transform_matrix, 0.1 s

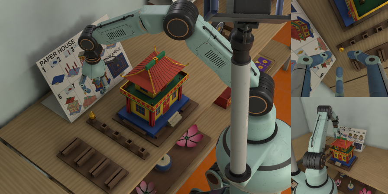R 531 226 190, 1 0 -100, -52 85 0, 45, tips 0 -30 147, 26 15 147, -26 15 147. Base. Camera -365 1042 1394, 43 -54 -72, -78 -62 0
matrix: -0.852 -0.524 0.005 0.531 -0.524 0.852 0.000 0.226 -0.005 -0.003 -1.000 0.190; gripper: 0.045; thumb: 0.000 -0.030 0.147; index: 0.026 0.015 0.147; middle: -0.026 0.015 0.147
base: 0.000 0.000 0.000

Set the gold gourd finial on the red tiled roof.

matrix: -0.668 -0.744 0.005 0.537 -0.744 0.668 0.001 0.250 -0.005 -0.003 -1.000 0.144; thumb: 0.000 -0.031 0.147; index: 0.027 0.015 0.147
